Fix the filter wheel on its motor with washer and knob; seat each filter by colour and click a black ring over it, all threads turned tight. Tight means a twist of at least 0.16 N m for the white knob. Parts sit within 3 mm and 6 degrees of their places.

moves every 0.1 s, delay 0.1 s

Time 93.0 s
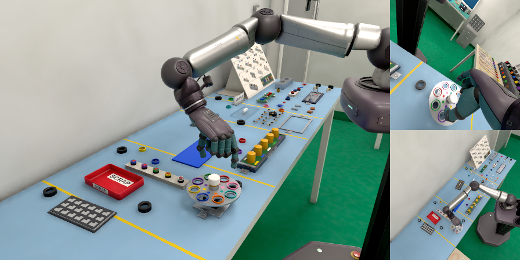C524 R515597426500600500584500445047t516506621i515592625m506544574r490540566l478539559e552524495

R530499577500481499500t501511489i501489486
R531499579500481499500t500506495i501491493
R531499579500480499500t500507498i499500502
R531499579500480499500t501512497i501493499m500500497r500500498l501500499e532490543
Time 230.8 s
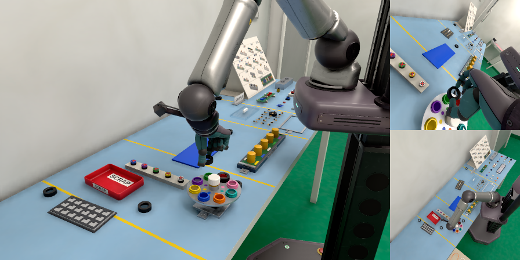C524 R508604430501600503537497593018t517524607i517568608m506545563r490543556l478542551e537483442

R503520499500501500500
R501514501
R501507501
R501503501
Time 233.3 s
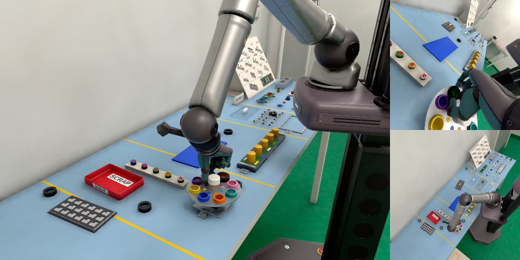C524 R509615429501600503537497593017t516525608i517568609m506545563r489543556l478542551e532492439

hold
Rt502517492i503483492
Rt500499500i500499500
Rt500498500i500502500
Rt500495500i500505499
Rt500491501i499510499m500499503r500499502l500499501
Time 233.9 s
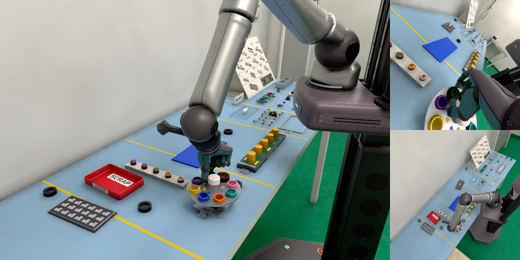C524 R509614429501600503537496593017t516524608i517568609m506545563r489543556l478542551e532491440

Rt499494499i499508499m500499506r500498504l500500503
Rt500497498i499504499r500499503l500499504
Rm500500506r500499507
R501497501m500500506l501498504
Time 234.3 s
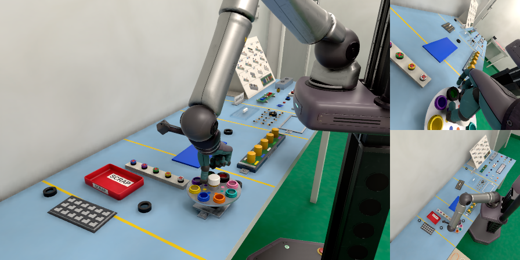C524 R509614429501600503538496593029t515517608i516577608m506543568r490541560l478541554e532491440

R501492501
R501484501m500500503l501499503e507489501
R502478501r500500501
R503470507
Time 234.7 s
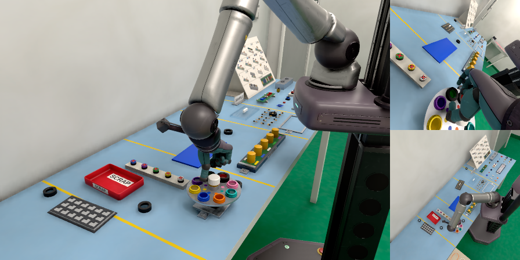C524 R509612429501600503537496593029t516517607i516577607m506543574r490541565l478539558e533489440

R505464519500499500500l500500501
R509464539500498500500
R513472561500497500500
R517483576500496500500e521467535
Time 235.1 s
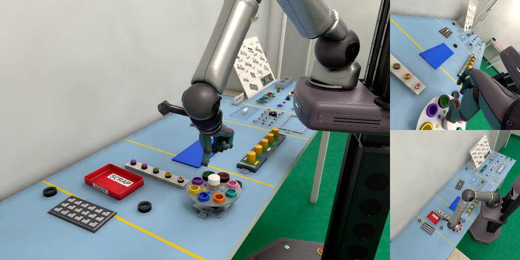C524 R510602434501600503537497593029t516517607i516577607m506543574r490541566l478539559e538480445

R519492584500496500500
R521497586500495500500
R521499587500495500500
R521499588501496500500
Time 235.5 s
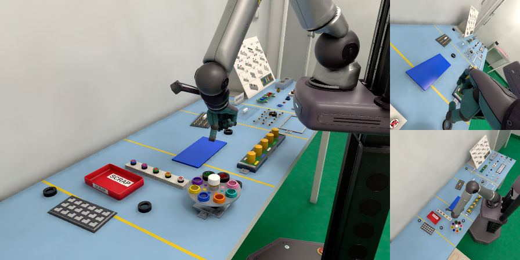C524 R515598456501600503533497594029t516517607i516577607m506543574r490541566l478539559e544470457

R520499588501496500500e513486528
R520499587501496500500
R520499587500495500500
R520501587500495500500
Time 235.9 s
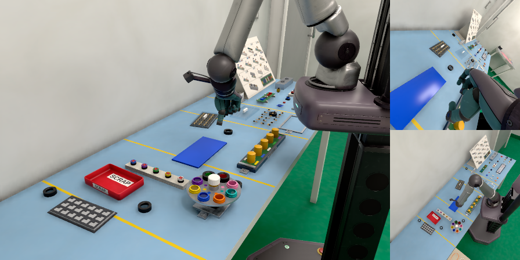C524 R522598485501600503528497596029t516517607i516577607m506543574r490541566l478539559e549465467

R520504587500496500500
R519515581501496500500
R517532572501496500500
R513547555e450543514
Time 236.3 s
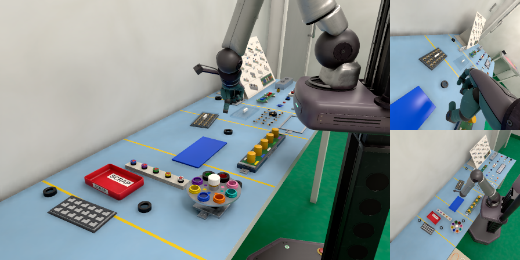C524 R529599517501600503522497597029t516517607i516577607m506543574r490541566l478539559e550464477

R508554535
R505550518
R502538507
R502524502
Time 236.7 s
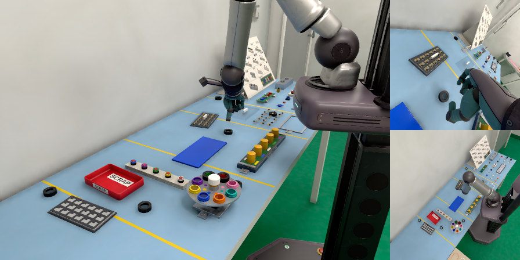C524 R533615531501600503520497598029t516517607i516577607m506543574r490541566l478539559e534479482

hold
hold
R500501500
hold
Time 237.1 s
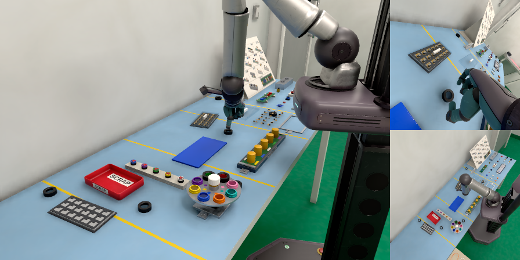C524 R533621532501600503520497598029t516517607i516577607m506543574r490541566l478539559e529485482

hold
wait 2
R501509500
R501517500
R501522500
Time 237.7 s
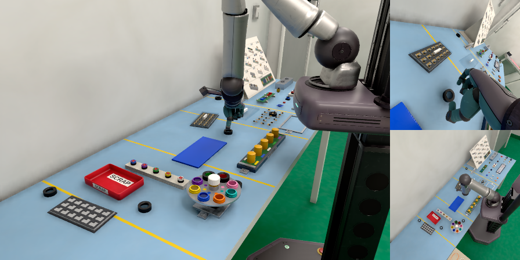C524 R533622532501600503520496598029t516517607i516577607m506543574r490541566l478539559e529486482

R501519500
R501512500
hold
hold
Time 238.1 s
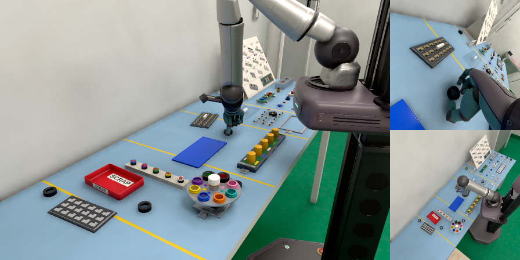C524 R533628532501600503520496598029t516517607i516577607m506543574r490541566l478539559e525492483

hold
Rt501505500i501495500
hold
Ri501495500
Rt500503500i500495500
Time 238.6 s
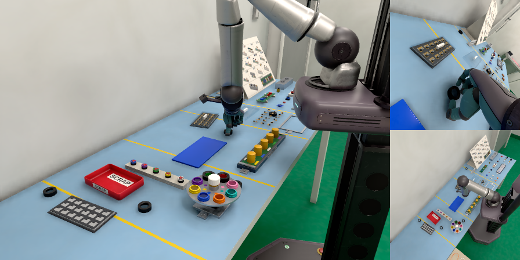C524 R533628532501600503520496598022t517521607i517573608m506543574r490541566l478539559e524492483

Ri500495500
Ri500495500
Rt501503500i501495500
Rt500501499i500499499
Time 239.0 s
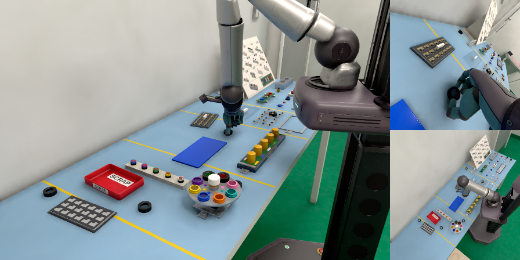C524 R533628532501600503520496598018t516522607i517568608m506543574r490541566l478539559e524492483

R501499500t500503498i500497498m500500498r500500498l501500499
R501494500t500504498m500500497r500500497l501500497
R501488500t500506498i501493498m500500497
R501479500m500500497r500500497l501500497
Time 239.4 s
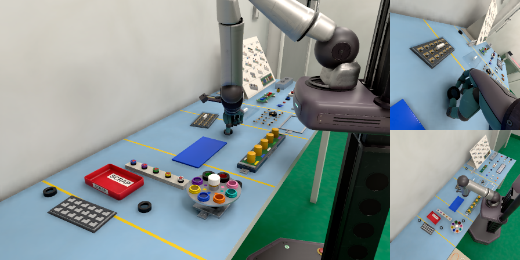C524 R533628532501600503520496598017t517524606i517569608m506543572r490541564l479539557e525492483

R501472500t500506498i501492497m500500497r500500497l500500498
R500460498500499500500t500507498i501491497m500500497l500500498
R499450494i502490496m500500497r500500497l500501498
R496442481500497500500t501508497m500500497
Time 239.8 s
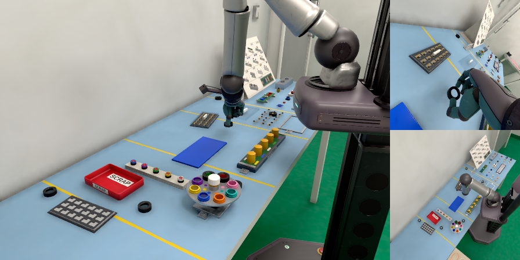C524 R533618531501600504519496598017t517524607i517568608m506544568r490540561l479539555e530484482

R492441465500494500500
R486453446500491500500t501510496i502489495m500500497r500501498l500501498
R483469432500489500500
R480485423499488500500
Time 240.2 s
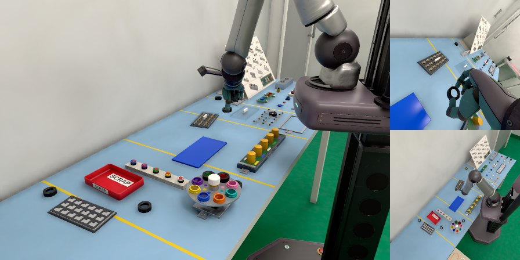C524 R529600520500600504513496599017t517524607i518568608m506544565r490541558l478541553e547466477

R478494420499487500500t500510496m500501499r500501498l500501499
R478499419499487500500e502501469
R478500419500487500500
R479500419500487500500
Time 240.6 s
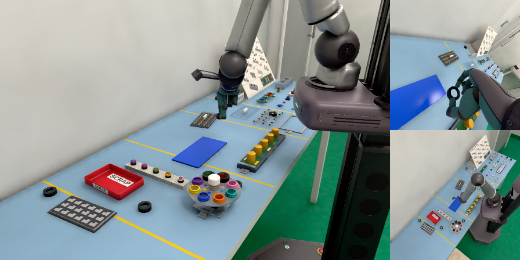C524 R521597493500600504498496600017t517524607i518568608m506544563r490542556l478542551e552463467

R479500419500487500500
R479500419499487500500
R479500419499487500500
R479500419499487500500
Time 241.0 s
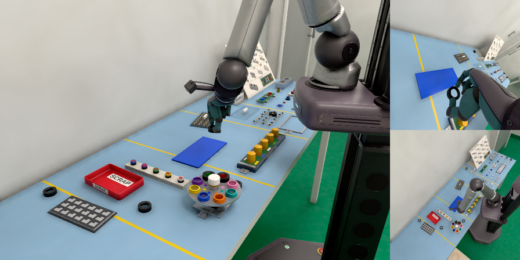C524 R513597466499600504483496599017t517524607i518568608m506544563r490542556l478542551e550466458

R479500420499487500500e491516469
R479502421499487500500e490519467
R480506424499488500500e489522466
R484515436500490500500
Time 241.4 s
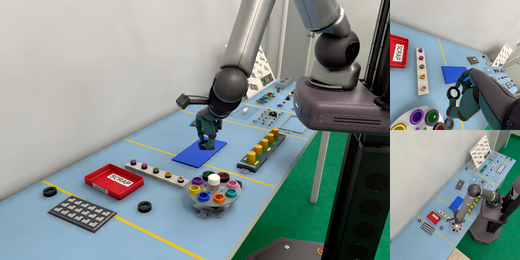C524 R506598440499600504469496595017t517524607i518568608m506544563r490542556l478542551e547470448

R488523452500492501500
R493527472
R497527488
R500523497
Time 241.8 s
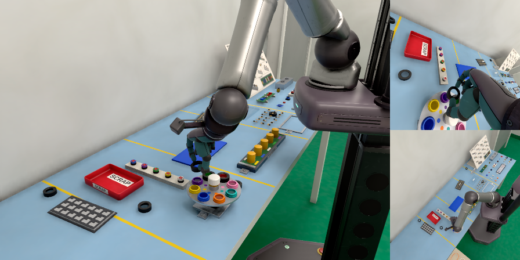C524 R501605424499600504461496592017t517524607i518568608m506544563r490542556l478542551e542479438

R501517501
R501510501
hold
hold
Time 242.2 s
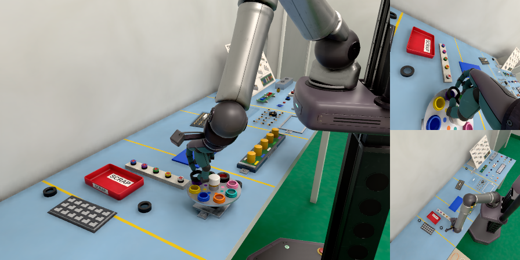C524 R501611424498600504461496592017t517524607i518568608m506544563r490542556l478542551e539484435

R501500501
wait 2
R502499501497500504500t501517493i503483491r500501501
R503500501495500508500t502526487i505475484m500500501
R504500502494500512500t502527487r500501500
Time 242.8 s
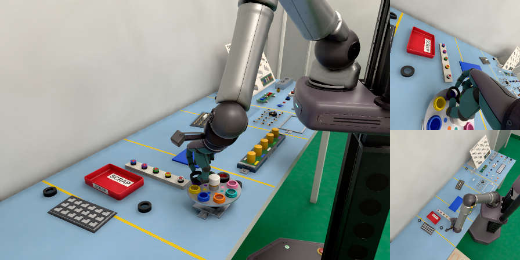C524 R501611424496600502461497592017t517524607i518568608m506544563r490542557l478542551e539484435

R505501502494500513500t502528486i505473483
R503502502t502529485m500500499
R502504501497500505500t502530484
R501507501499500502500t502530482i506473482
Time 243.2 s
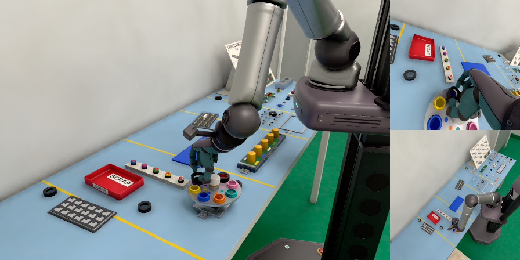C524 R501612424484599496461497592017t518524608i517567608m506545564r490543557l478542551e543482433

R501508501
R501511501
R502513501
R502516501
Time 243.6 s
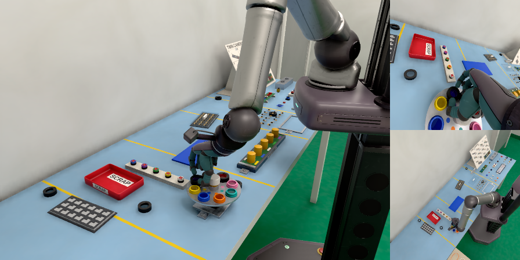C524 R501614424483598496462497592017t518524608i517568608m506544563r490543557l478542551e542484431

R502518502t502530483r500500499
R501518502
R501516503t502529486i506470483
R501509503
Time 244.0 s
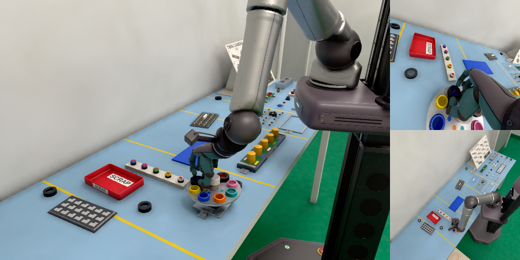C524 R501615423482598495462498592017t519526605i517571606m506544563r490543556l478542551e541485431

R501502503
R501498503
R501495503e505496498
R501495503
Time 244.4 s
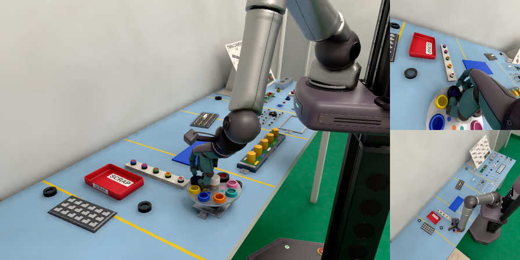C524 R501615424483598495462498592017t519525606i517570607m506544563r490543556l478542551e541485431

hold
Rt502530483
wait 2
Rt501516493i503483493
Rt500499500i500499500
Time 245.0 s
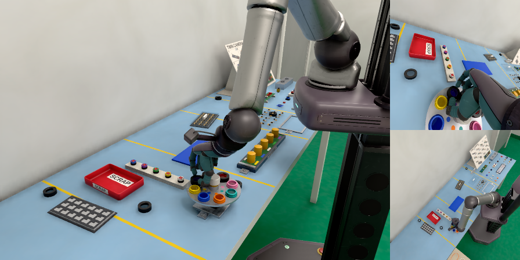C524 R501614424483598496462497592017t519525608i517569608m506544563r490543556l478542551e543484431

Rt500498500i500503500
Rt499496500i499505500
Rt498492501i499509500m500499503r500499502l500499501
Rt497492500i499507499m500500506r500497503l500500503
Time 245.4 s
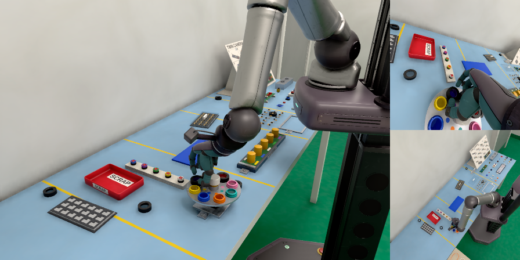C524 R501614424483598496462497592021t519522608i517572608m506544563r490543556l478542551e543484431

Rt497493498i500504499m500499507r500498506l500499504
Rt494496498m500500506r500499504l501497504
R502497501t495498498m500500505l501498505
R502492501t496499498r500500502
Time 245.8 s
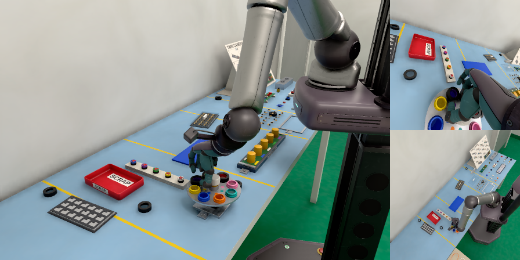C524 R501614424483598496462497592031t517514607i516577607m506543571r490540561l478539556e543484431

R502485501t497500498m500500502r500500502
R502477501t498500498m500500501r500500502l500500502
R496470500500495500500t499500498r500500502
R486464497501486498500t500500498r500500502
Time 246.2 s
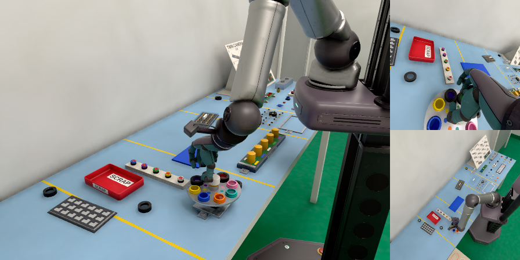C524 R501609424483598496462497592030t514516607i516577607m506544574r490540564l478539559e544481433

R473465493502474497500t502501499r500500502
R460473489503463496500t502500500
R453483486505455496500
R448492484506451496500
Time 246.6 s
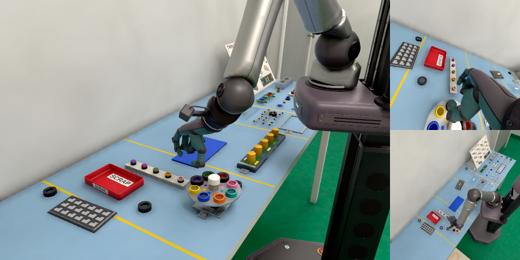C524 R492599422488599494436497577028t515517606i516577607m506544574r490540566l478539560e547474440

R448499484507450497500e486506513
R448506484507450497500e481512511
R454516486506455498500
R463528489505463499500
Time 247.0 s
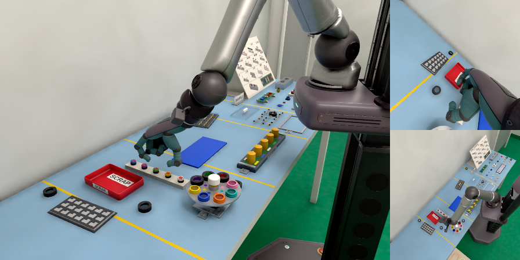C524 R475599416496600497405497530029t516517607i516577607m506544574r490540566l478539560e543475445

R475539493503475500500
R487547496
R496546499
R501541500
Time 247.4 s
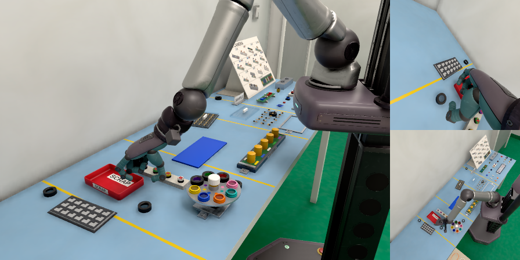C524 R466611414497600501400497503029t516517607i516577607m506544574r490540566l478539560e534484445

R501528500
R501516500
hold
R501501501
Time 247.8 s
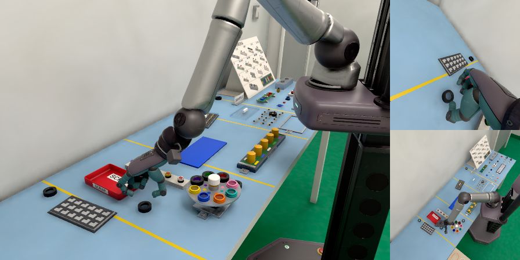C524 R466621414497600500400497503029t516517607i516577607m506544574r490540566l478539560e529492443

hold
hold
R502509501
R502517501
R502522501
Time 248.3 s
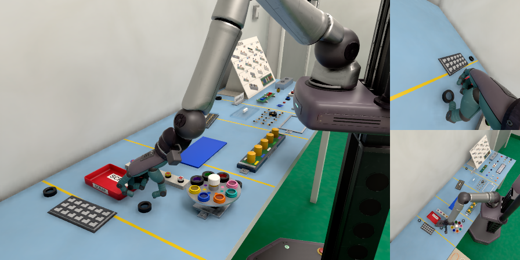C524 R466621414497600500400497503029t516517607i516577607m506544574r490540566l478539560e529493443

R501518501
R501512501
hold
hold
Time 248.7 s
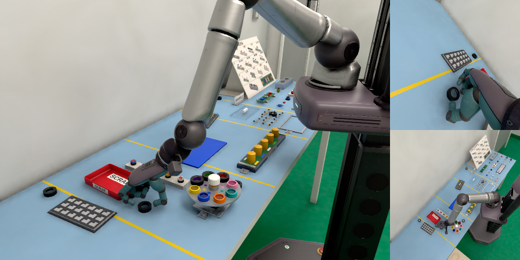C524 R466628414497600500400497503029t516517607i516577607m506544574r490540566l478539560e526498443

hold
hold
Rt501505500i500495500
hold
Ri501495500
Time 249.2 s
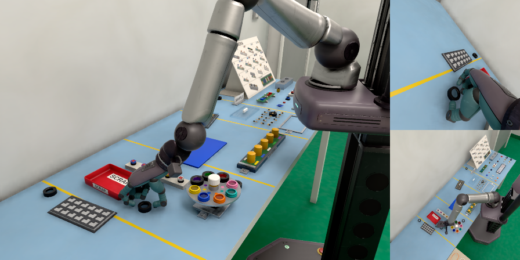C524 R466629414497600500400497503025t516519607i516575607m506544574r490540566l478539560e526499443

Rt500503500i500495500
Rt500502500i500495500
Ri500495500
Rt501503500i501495500
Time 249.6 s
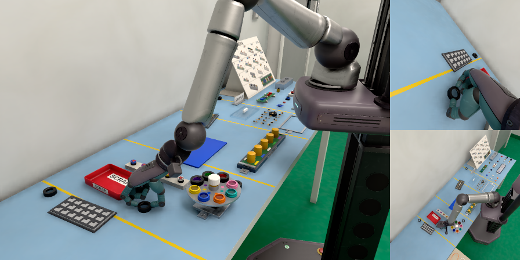C524 R466629414497600500400497503018t516523607i517569608m506544574r490540566l478539560e526499443

Rt500501499i500498499
R501499501500499500500t500503498i500497498m500500498r500500498l501500498
Rt500504498m500500497r500500497l501500497
R501495501t500506498i501494498m500500497
R501488501i501492498m500500497r500500497l500500497
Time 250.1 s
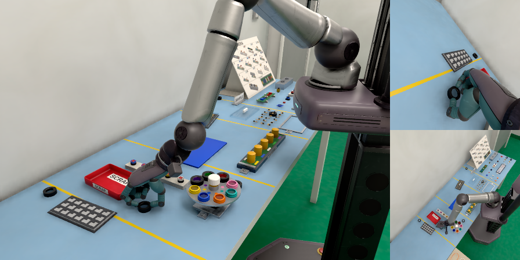C524 R466628414497600500400497502017t517524606i517569608m506544572r490540564l479539558e526499443

R501478500t500506498i501491497m500500497r500500497
R502467500t500507498m500500497l500500498
R502455501i502490496m500500497r500500497l501501498
R502445501t501508497m500500497l501501498
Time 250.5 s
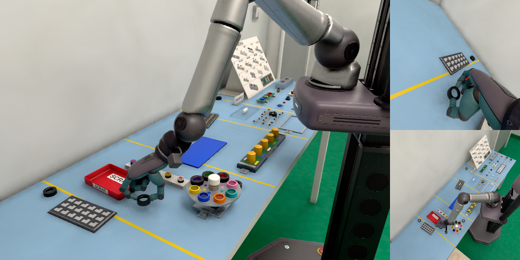C524 R466621414497600500400497502017t517524607i517568608m506544568r490540561l479539555e528494443

R506443501500502500500
R514447501500504500500t501510496i502489495m500500497r499501498l500501498
R529458502500509500500
R548470502500514500500
